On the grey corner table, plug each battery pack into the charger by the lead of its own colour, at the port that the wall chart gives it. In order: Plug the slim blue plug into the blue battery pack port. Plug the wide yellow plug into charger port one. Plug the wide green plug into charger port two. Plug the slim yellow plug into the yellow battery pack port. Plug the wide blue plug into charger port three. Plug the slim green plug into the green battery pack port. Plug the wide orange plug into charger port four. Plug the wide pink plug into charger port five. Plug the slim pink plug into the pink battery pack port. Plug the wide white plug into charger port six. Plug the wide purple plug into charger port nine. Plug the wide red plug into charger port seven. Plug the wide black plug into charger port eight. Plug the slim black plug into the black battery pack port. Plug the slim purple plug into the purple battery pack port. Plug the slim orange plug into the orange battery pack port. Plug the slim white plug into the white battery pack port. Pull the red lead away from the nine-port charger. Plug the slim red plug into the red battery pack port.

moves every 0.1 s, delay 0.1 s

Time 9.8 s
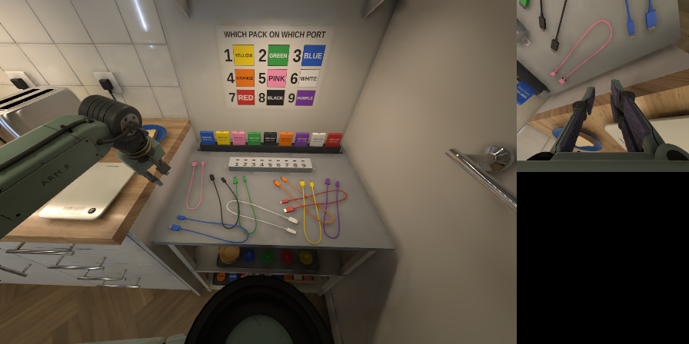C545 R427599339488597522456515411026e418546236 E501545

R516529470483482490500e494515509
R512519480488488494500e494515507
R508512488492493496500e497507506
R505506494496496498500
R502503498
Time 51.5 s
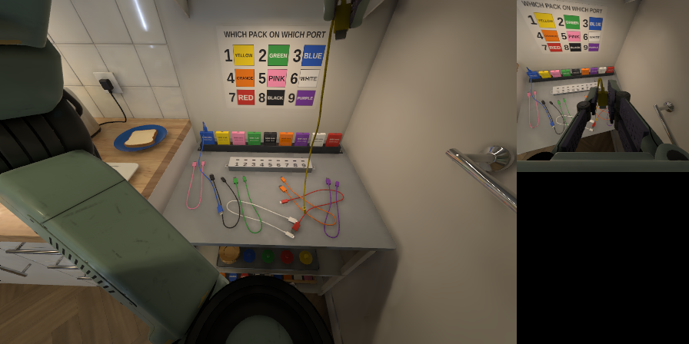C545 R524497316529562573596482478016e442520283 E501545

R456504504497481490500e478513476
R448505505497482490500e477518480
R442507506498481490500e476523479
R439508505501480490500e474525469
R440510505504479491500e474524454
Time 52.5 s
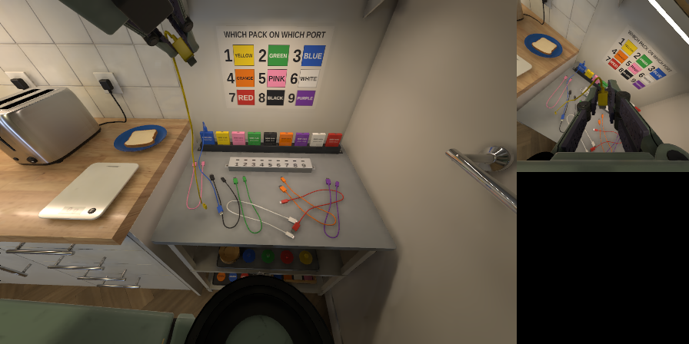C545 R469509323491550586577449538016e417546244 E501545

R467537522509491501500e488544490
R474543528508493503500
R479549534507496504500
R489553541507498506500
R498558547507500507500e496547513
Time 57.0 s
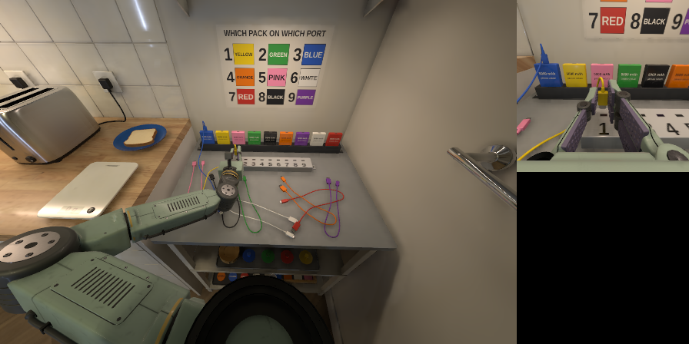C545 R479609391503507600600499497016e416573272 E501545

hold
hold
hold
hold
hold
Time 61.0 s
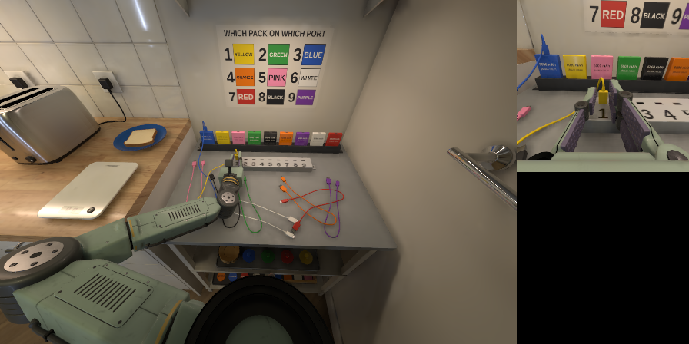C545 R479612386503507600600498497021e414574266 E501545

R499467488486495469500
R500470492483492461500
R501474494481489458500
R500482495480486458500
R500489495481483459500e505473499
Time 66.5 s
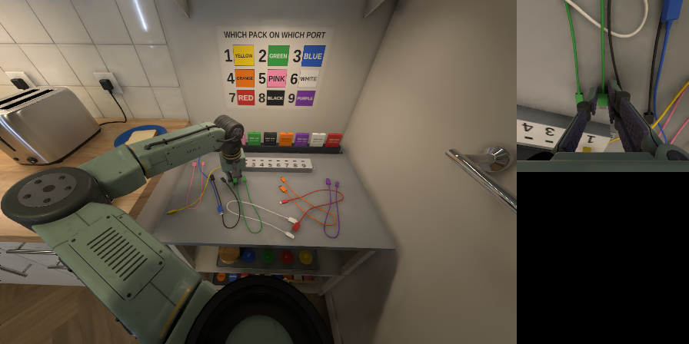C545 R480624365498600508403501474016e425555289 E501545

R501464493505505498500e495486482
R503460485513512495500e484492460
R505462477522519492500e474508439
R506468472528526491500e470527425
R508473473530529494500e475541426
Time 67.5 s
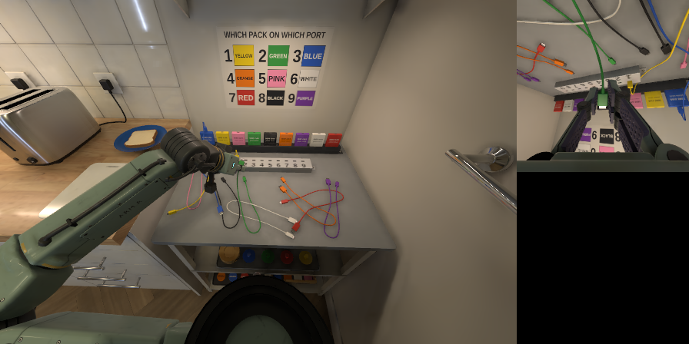C545 R486592353532571563411499546016e412573247 E501545

R514460504533525518500
R513460495533523522500e501519490
R512460488532522525500e501512487
R511461485531519526500e502506488
R510459486530517527500e501503492
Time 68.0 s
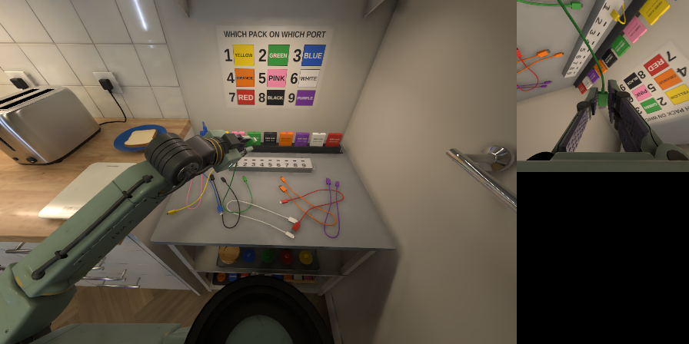C545 R494570352544541580453435560016e412583242 E501545

R510457487530516530500e500497496
R509456489529515531500e499494500
R509457490529513533500e499490503
R508457491529511534500e499488505
R507457490528510534500e499487506
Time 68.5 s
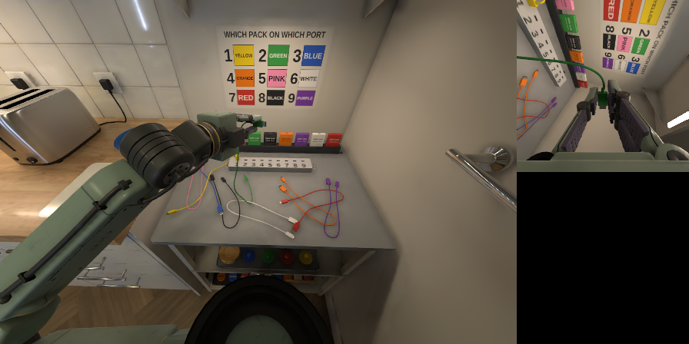C545 R498547346548523584512403520016e412579241 E501545

R506456489528510535500
R504457486528509536500
R503458483528508537500e501486503
R502461477527507537500e501487498
R501462471526506537500e500491498
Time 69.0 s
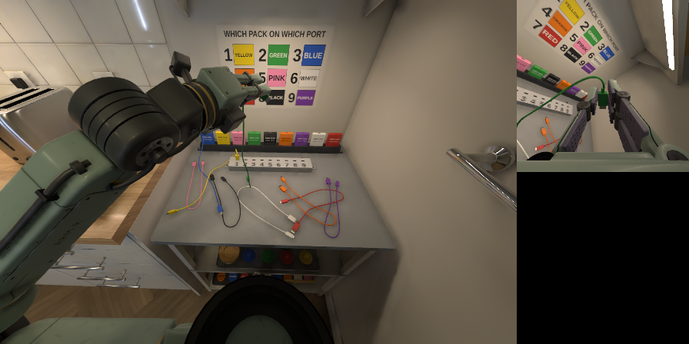C545 R501525338550513585568433471016e412571243 E501545

R500463466524505534500e500494499
R501463463522504532500e501489498
R501468467517503525500e502487499
R501473475512503518500e501489502
R500480486507502510500e502489502
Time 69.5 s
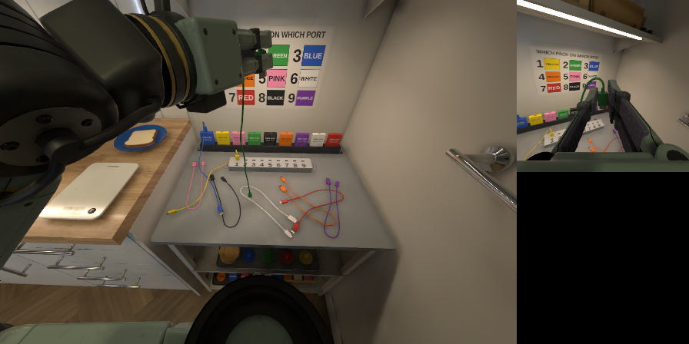C545 R501508322550508586586490450016e412566243 E501545

R500486493503501505500
R500492497
R500496500
hold
hold
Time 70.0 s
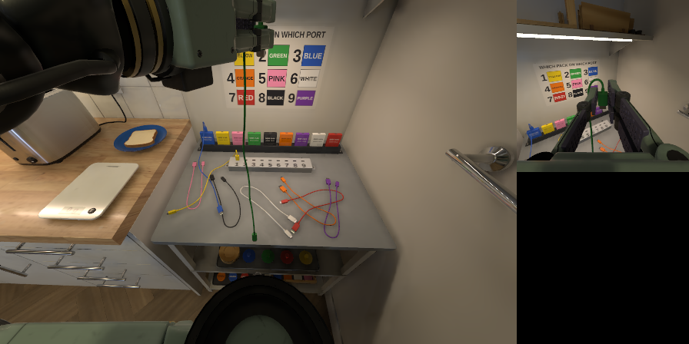C545 R501502319551508586586498449016e413563243 E501545

hold
hold
hold
hold
hold
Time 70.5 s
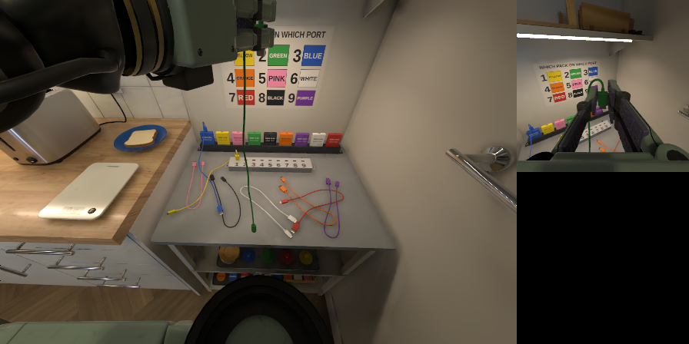C545 R501502319551508586586498449016e413563243 E501545

hold
hold
hold
hold
hold
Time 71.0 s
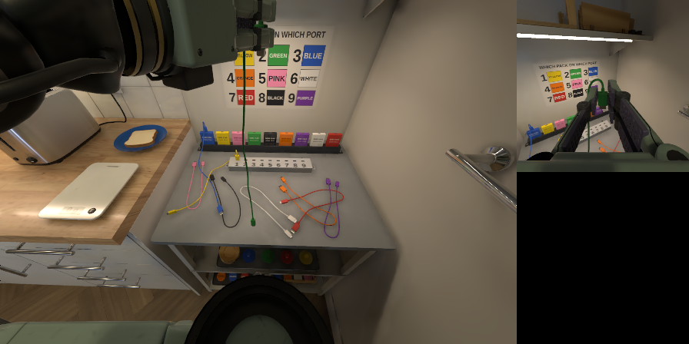C545 R501502319551508586586498449016e413563243 E501545

hold
hold
hold
hold
hold
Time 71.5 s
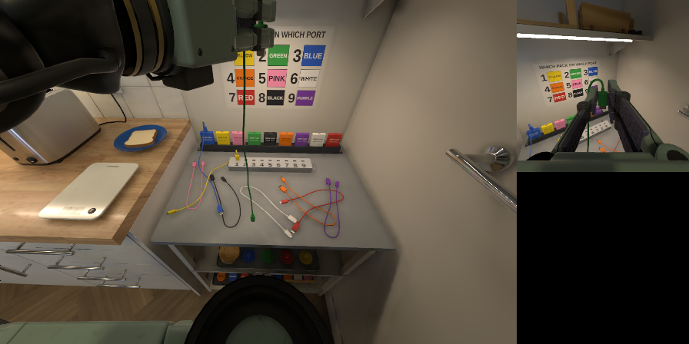C545 R501502319551508586586498449016e413563243 E501545

hold
hold
hold
hold
hold
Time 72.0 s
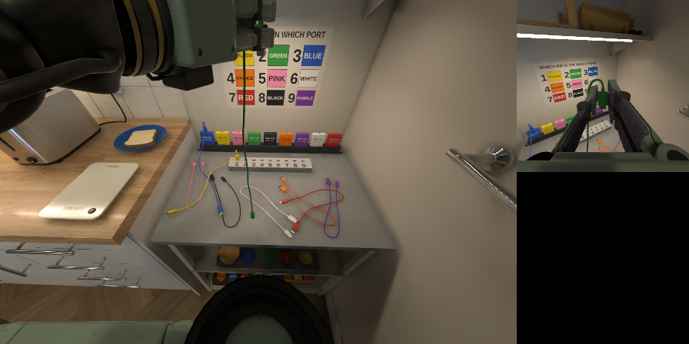C545 R501502319551508586586498449016e413563243 E501545

hold
hold
hold
hold
hold
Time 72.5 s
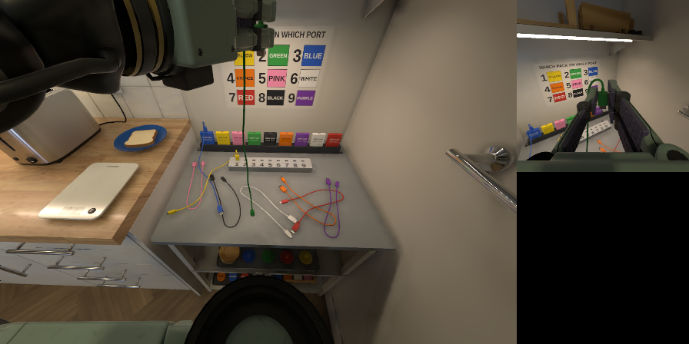C545 R501502319551508586586498449016e413563243 E501545

hold
hold
hold
hold
hold
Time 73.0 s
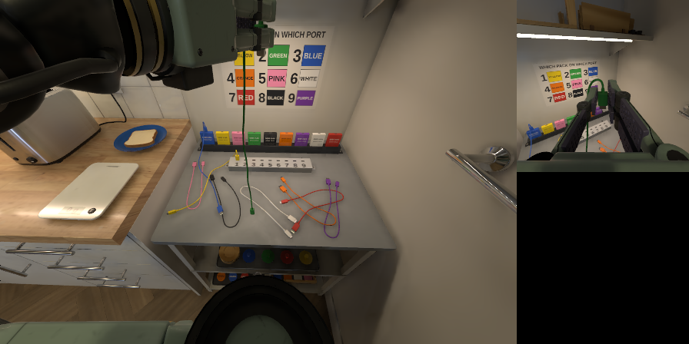C545 R501502319551508586586498449016e413563243 E501545

hold
hold
hold
hold
hold
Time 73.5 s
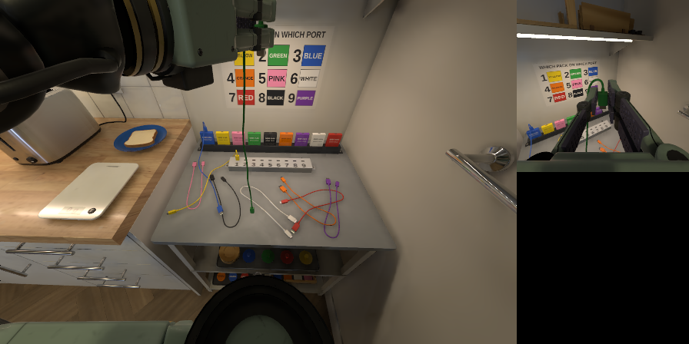C545 R501502319551508586586498449016e413563243 E501545

hold
hold
hold
hold
hold
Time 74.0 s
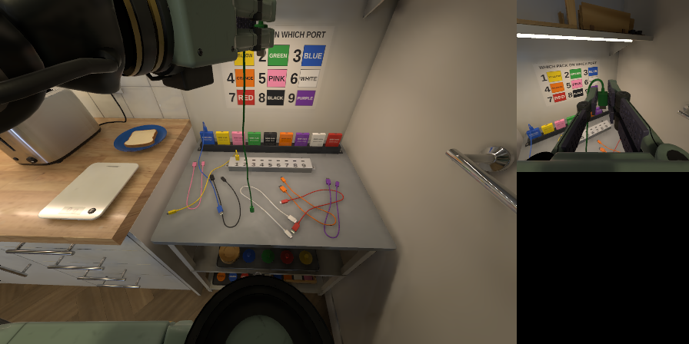C545 R501502319551508586586498449016e413563243 E501545

hold
hold
hold
hold
hold
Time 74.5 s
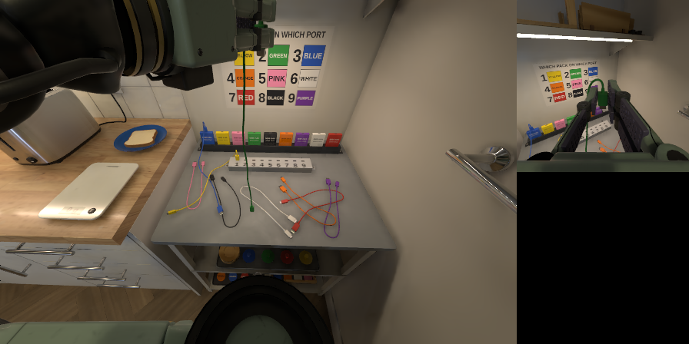C545 R501502319551508586586498449016e413563243 E501545

hold
hold
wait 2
R500501500500499499500
R499504504496496493500
R499509508492492486500
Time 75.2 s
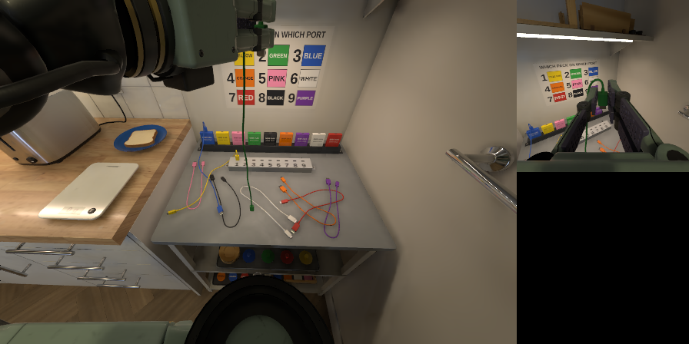C545 R501503319549508587587494451016e413563242 E501545

R498513516491490483500e503490480
R498515522492489483500e504487481
R497516526493489483500e505485485
R497517526493489483500e505483486
R496522528493488481500e506482490
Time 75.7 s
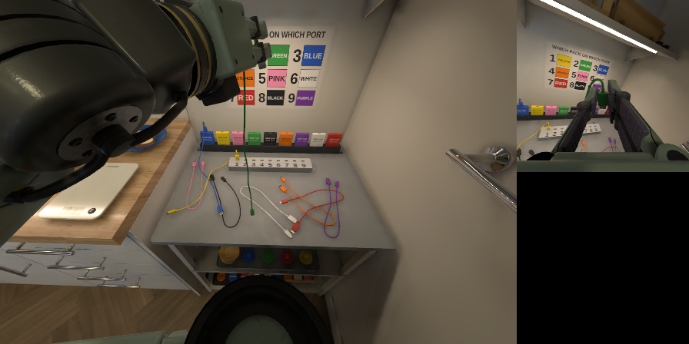C545 R500510330535508593587462470016e415556234 E501545

R496528532493486478500
R495536541494485476500
R494542549494484475500
R493549554496484476500
R492553555497484478500
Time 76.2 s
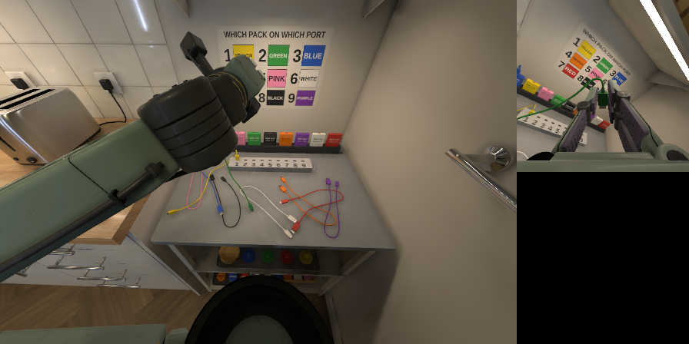C545 R497529353514509599568427497016e416549244 E501545

R491557554499486483500
R489560553499488488500
R487566549500491495500
R485569544500493503500
R482569534499496513500
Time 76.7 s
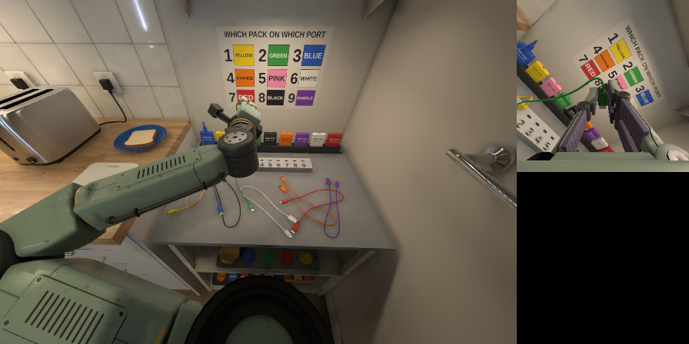C545 R491561378497508600555417508016e416564270 E501545

R482565523498500521500
R484561512498503528500e498507494
R489558505498505532500e499497494
R495554503498505533500
R501554505498505533500
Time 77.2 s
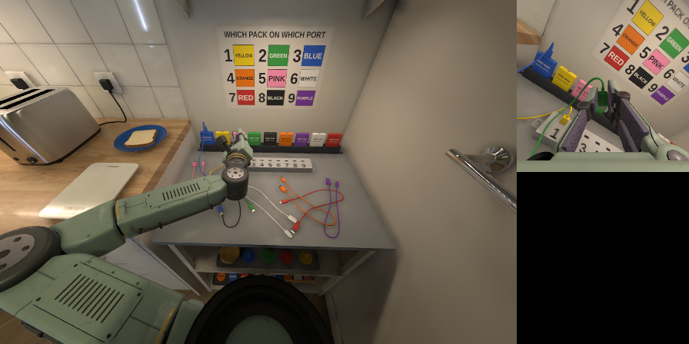C545 R485588385497508600584447507016e415569270 E501545

R507548510499505530500
R508540513499505526500
R507528512500504520500
R504517508500503514500
R503509504499503509500
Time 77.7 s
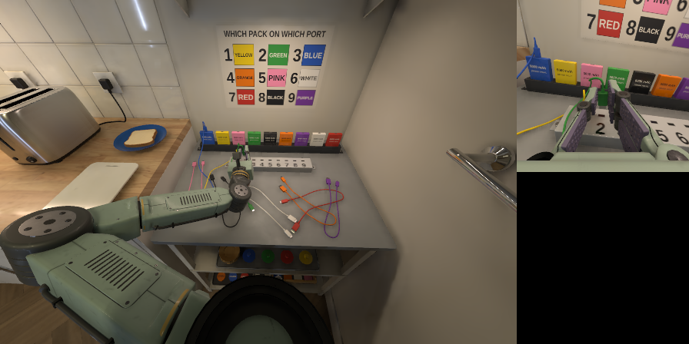C545 R488609390502507600600491499016e419569281 E501545

R501505502499502506500
R501502501500502504500
hold
hold
hold
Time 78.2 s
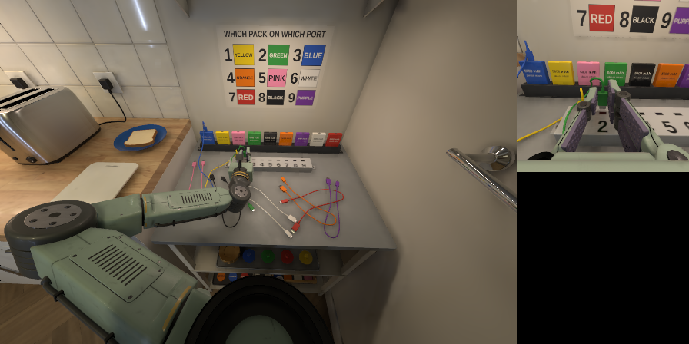C545 R488610391504508600600498496016e419567281 E501545

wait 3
R500504500
R500507500
R500507500
R500505500
R500505500499500500500
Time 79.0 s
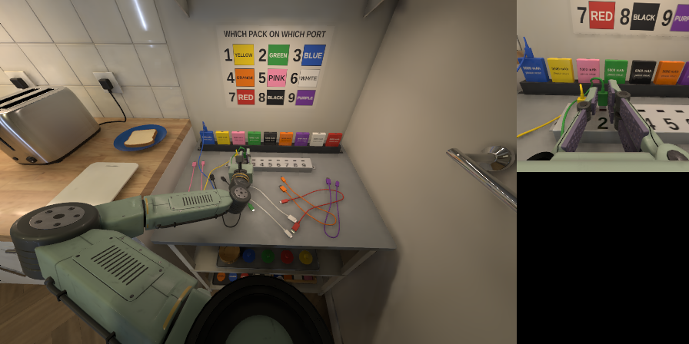C545 R488613391504508600600498496016e419569282 E501545

R500506500
R500508500
R500511500
R500513500
R500514500
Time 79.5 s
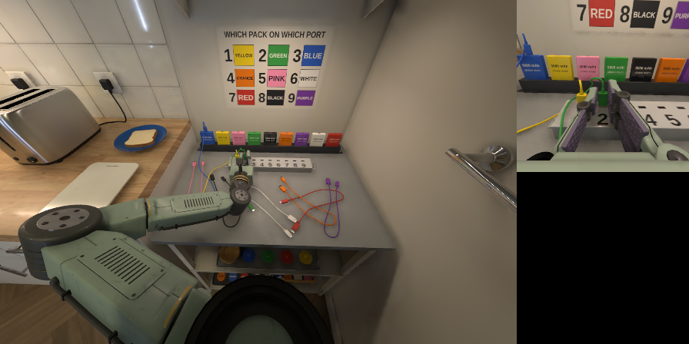C545 R488615391504507600600498496016e419572282 E501545

R500514501
hold
hold
hold
R499506501
R500502501
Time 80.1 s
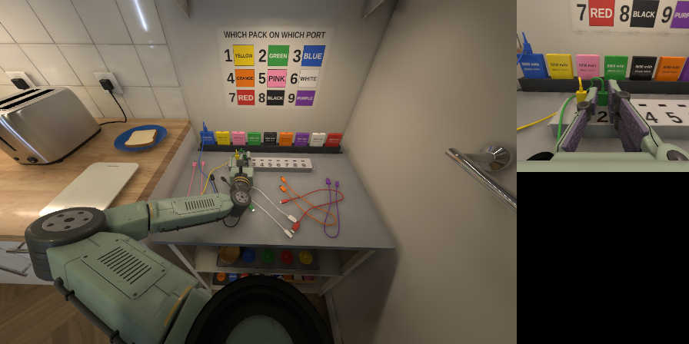C545 R488616391504506600600498496016e419574283 E501545

R500500501
R500498500
hold
hold
hold
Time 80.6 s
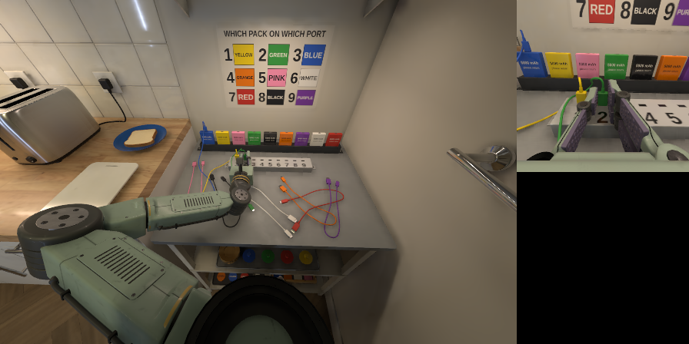C545 R488615391504509600600498496016e419571282 E501545

R500498500501500500510
R500498500501500500505
hold
hold
hold
hold
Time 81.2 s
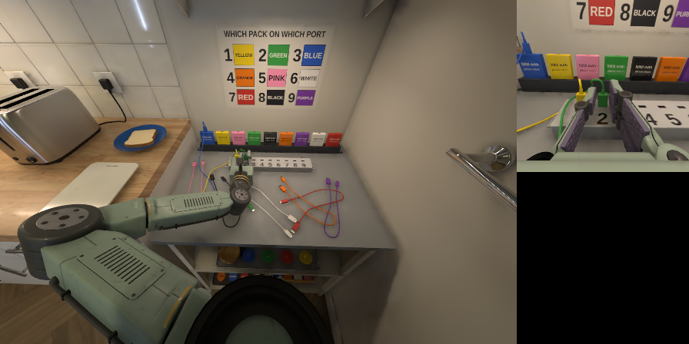C545 R488615391504508600600498496021e419571282 E501545

hold
R499501495
R498499488500498500500e498497495
R496494477500494500500e498493494
R493487469498489499497e497490492
R486478468492483491500
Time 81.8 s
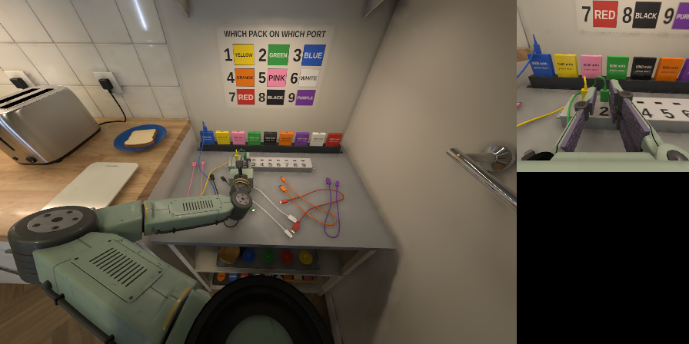C545 R487613384499509600600498502021e419570280 E501545

R480472473485478482500
R480474476480476473500
R482479478479474468500
R483483479482473465500
R482485479485471464500
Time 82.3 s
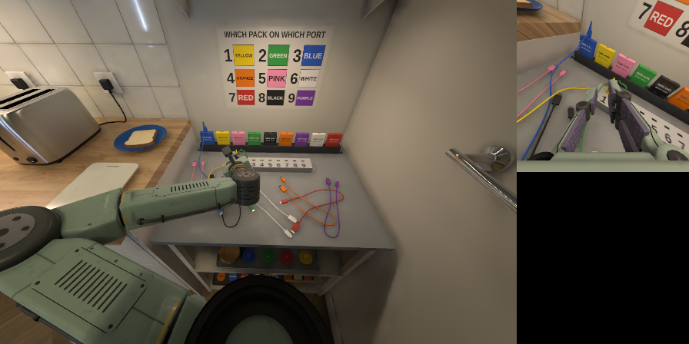C545 R477601370471547583579463549018e417562274 E501545

R480488477488468464500
R479490475490464465500e498512500
R478495476492462466500e498513499
R478498478494461468500e498505495
R477500479496459470500e497494488
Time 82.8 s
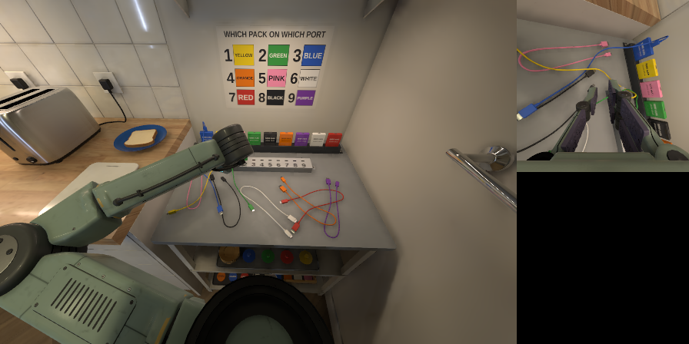C545 R467597359468576556515445582018e416567272 E501545

R476500480498458471500e498483481
R475501481499456472500e497486478
R475500481499455474500e498483476
R475501481499454476500e498490478
R475500481499453478500e496501479
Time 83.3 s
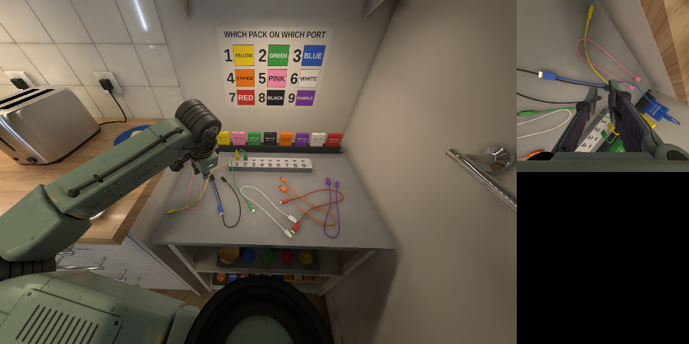C545 R455597349476592531431462561018e415562263 E501545

R476503482499454480500e498497479
R475505482499452482500e500488476
R475507482498451484500e500490478
R477508483498450486500e499499482
R480511486498450489500e499502487
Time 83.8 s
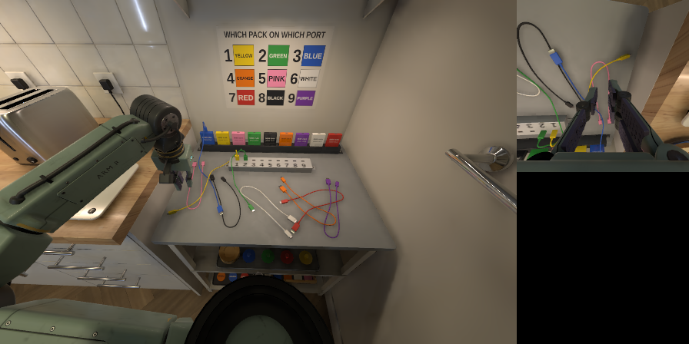C545 R441600339490599513403494477018e414559249 E501545

R483512486498449491500e500499488
R487512488498449493500e501495491
R488513489498449494500e501496492
R490513491498449496500e501496494
R490512491498448497500e502493495
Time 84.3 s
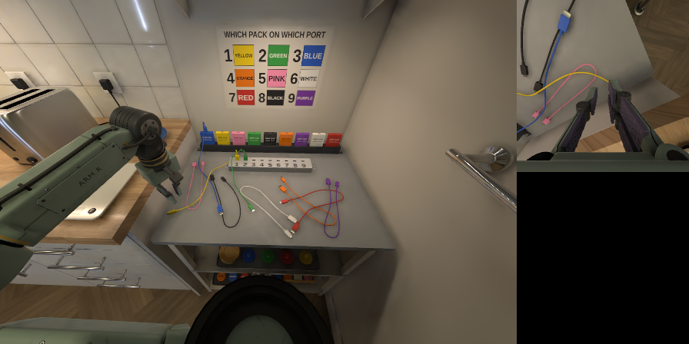C545 R435606333495600504451501413018e414558245 E501545

R492510494499447499500e502492496
R493510496499449500500e502491498
R494510497499457500500
R493508499500467500500
R492506499500480500500
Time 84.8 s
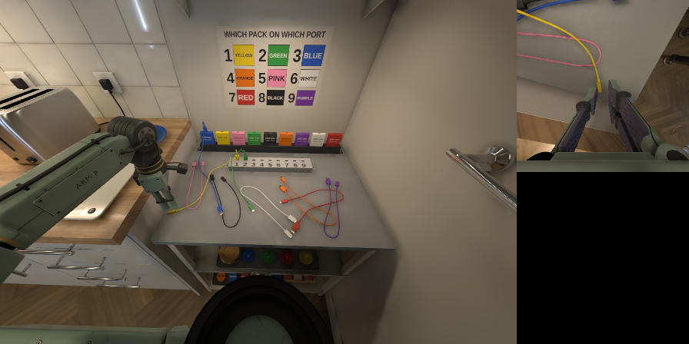C545 R431611331496600498532499405018e414554244 E501545

R491504500500490500500
R493503500
R496502500
hold
hold
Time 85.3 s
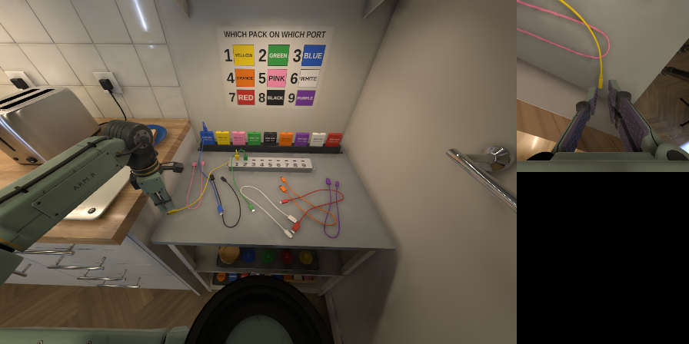C545 R428613331497600498545500411018e414555243 E501545

hold
R502507503499501504496
R504514505497503508500
R506517507495504510500
R506516506496503509500e502494520
R504514503498502506500e502495513
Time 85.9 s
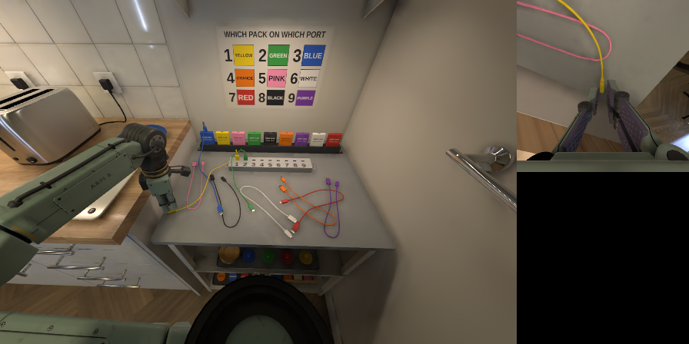C545 R429618333486599493541500409014e415554250 E501545

R502513501
R500511500
R500509500
R500506500
R500504500
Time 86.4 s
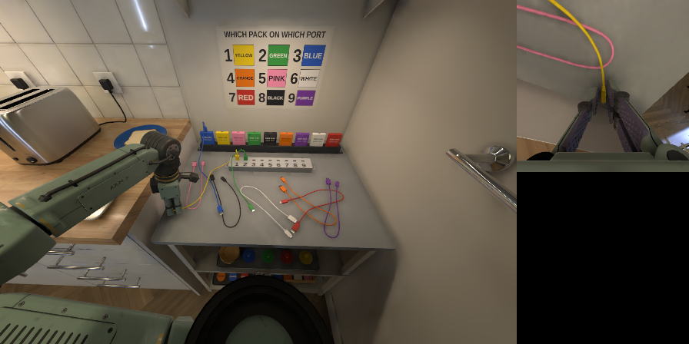C545 R430624333482598493540500409014e415554252 E501545

hold
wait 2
R501501500
R502501501
hold
hold
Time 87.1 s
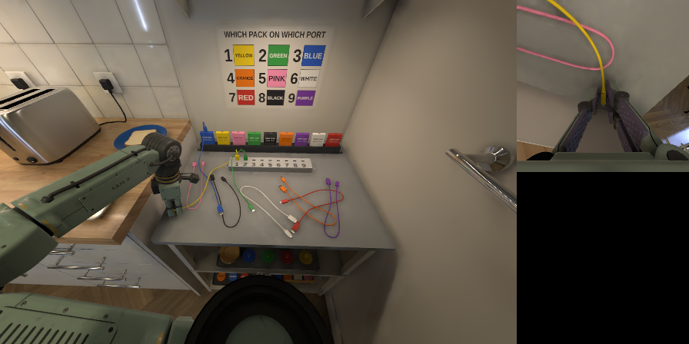C545 R430624333482598493540500409014e415555252 E501545

R501502500500500500486
hold
hold
hold
R500501501
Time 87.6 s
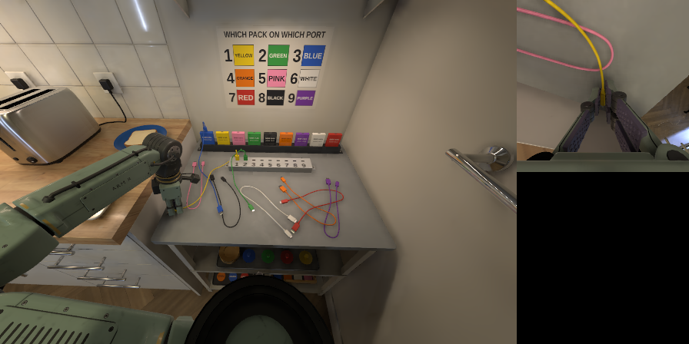C545 R431625333482598492540500409008e414555252 E501545

hold
hold
hold
R500496501
R500488500
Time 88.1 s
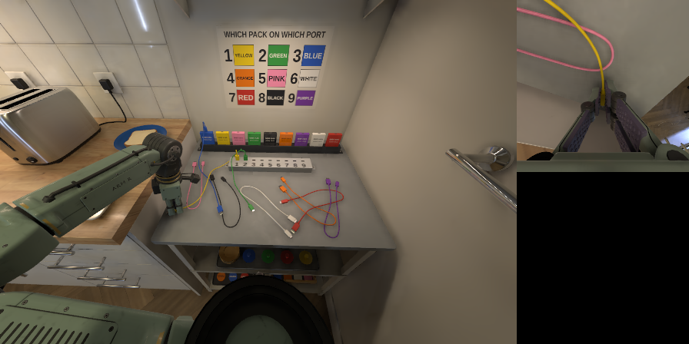C545 R431625333482598492540500409007e415555252 E501545

R502475500
R503464500499503500500
R505455503497516499500e507478503
R506453506494531499500
R507458510491542499500
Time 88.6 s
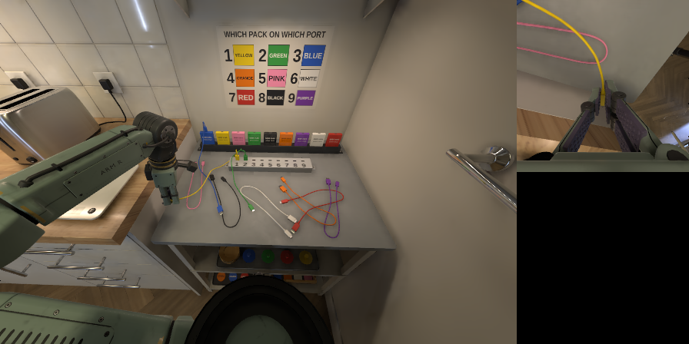C545 R432608334482598493526498404007e416549252 E501545

R507467514490547500500e505491519
R508473519489549500500e506492524
R510475522489550501500e507493528
R512478525488549502500e509494532
R514480528488548503500e511493534
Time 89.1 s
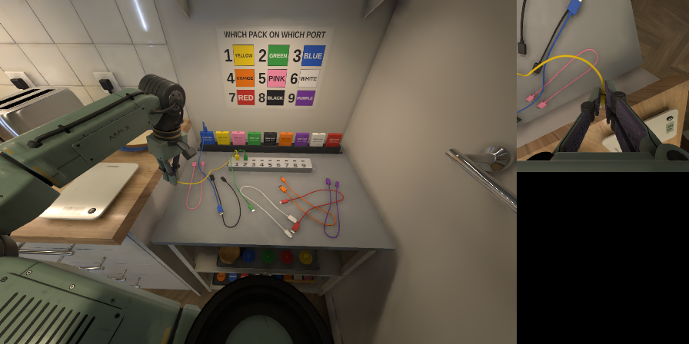C545 R437591344475596493441479423007e420543265 E501545

R516483532486548503500e514493538
R518485534486547504500e517493540
R519490536485544506500e520494541
R520492539485544507500e524494543
R521495542483543509500e528495545
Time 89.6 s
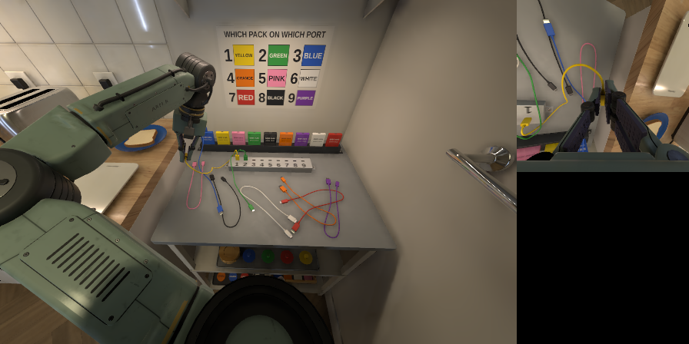C545 R446584362461592493408461497007e430540286 E501545

R520498543482541510500e532496545
R519500544481538512500e536497544
R519500547480537513500e541498544
R518499548479534516500e545500543
R517499549478532518500e549503542
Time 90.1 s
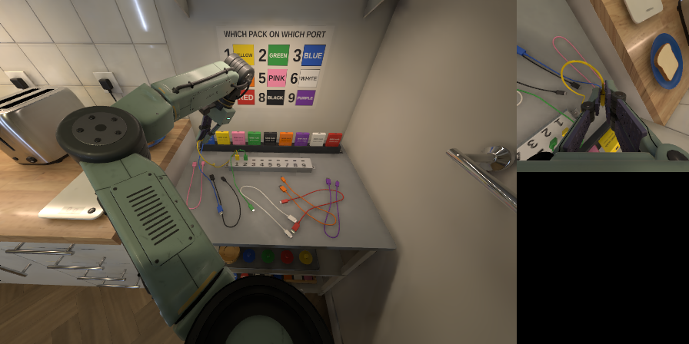C545 R456583385439579495438457566007e450539309 E501545

R516501550478529520500e553508540
R513504550477526522500e555514537
R511508550476523525500e559521535
R509511547477520527500
R506513545478517527500
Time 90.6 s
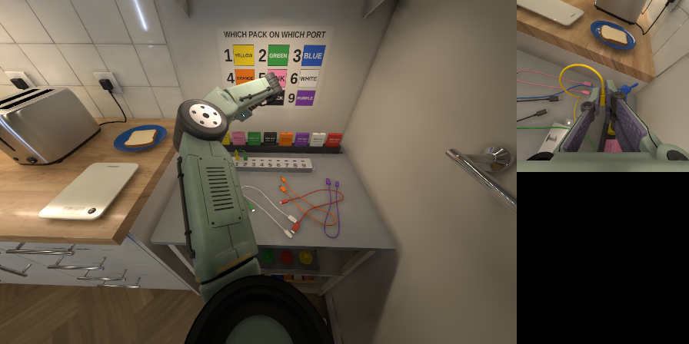C545 R463586410412548499487480597007e480548329 E501545

R504513538482513525500
R502512526488508518500
R501511514494505511500
R498508505498502505500
R498506501
